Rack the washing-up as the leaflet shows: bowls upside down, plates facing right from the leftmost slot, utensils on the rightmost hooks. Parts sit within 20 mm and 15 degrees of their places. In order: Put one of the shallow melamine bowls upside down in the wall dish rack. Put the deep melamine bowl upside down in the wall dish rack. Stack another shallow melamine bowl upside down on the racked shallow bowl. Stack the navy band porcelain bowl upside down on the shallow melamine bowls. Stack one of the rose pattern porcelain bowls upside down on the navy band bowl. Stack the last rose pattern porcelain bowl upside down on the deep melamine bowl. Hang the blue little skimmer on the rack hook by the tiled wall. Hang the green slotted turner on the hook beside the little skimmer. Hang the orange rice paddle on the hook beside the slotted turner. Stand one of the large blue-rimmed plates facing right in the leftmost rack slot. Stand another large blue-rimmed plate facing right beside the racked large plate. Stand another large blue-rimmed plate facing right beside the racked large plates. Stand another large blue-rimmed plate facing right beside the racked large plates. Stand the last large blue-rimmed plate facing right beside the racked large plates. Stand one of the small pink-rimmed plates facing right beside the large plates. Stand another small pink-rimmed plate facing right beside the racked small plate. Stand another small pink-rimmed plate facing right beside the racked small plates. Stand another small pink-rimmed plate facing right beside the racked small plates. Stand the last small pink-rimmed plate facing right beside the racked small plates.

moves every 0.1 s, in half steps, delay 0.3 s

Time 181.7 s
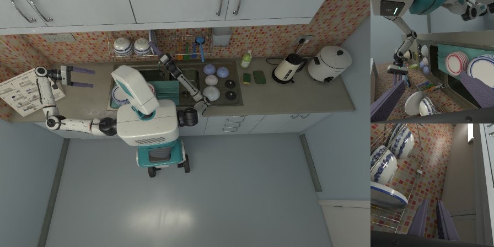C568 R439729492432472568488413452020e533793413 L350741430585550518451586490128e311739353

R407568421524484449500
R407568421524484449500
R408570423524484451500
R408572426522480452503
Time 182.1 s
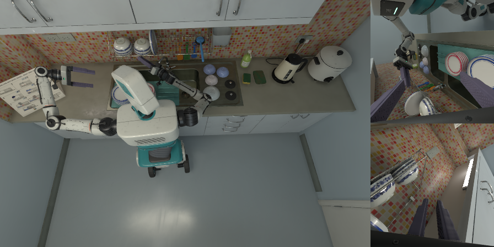C568 R421741476420485558467430436020e537788416 L350741430585550518451586490128e311739353

R410580434519476454500e454442549
R411588442517472457500
R412592446515470457500
R412592448513468457500
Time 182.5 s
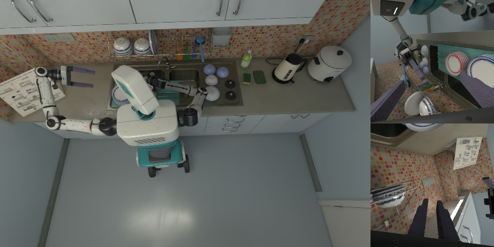C568 R397759457411510544455462419020e529780425 L350741430585550518451586490128e311739353

R412594448511468458500
R416594449511470460500
R427592456510472464500e402440509
R443588465507478470500e415458498
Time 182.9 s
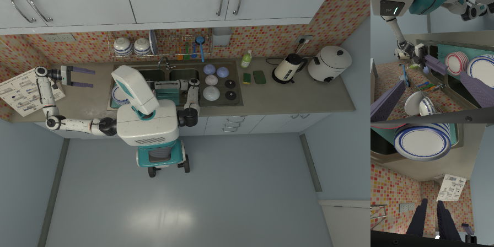C568 R378779445410535526467486407023e515767433 L350741430585550518451586490128e311739353

R468584479503486483500e448494493
R490578488501494492500e480522491
R501558496
R502536498
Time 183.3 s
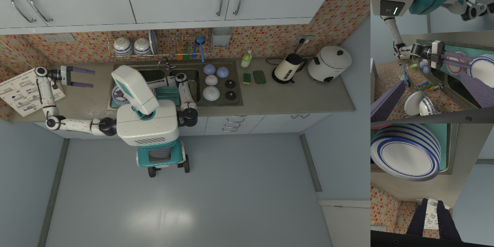C568 R363800436418556514484500401023e494755436 L350741430585550518451586490128e311739353

R502518500
hold
R500500498
hold
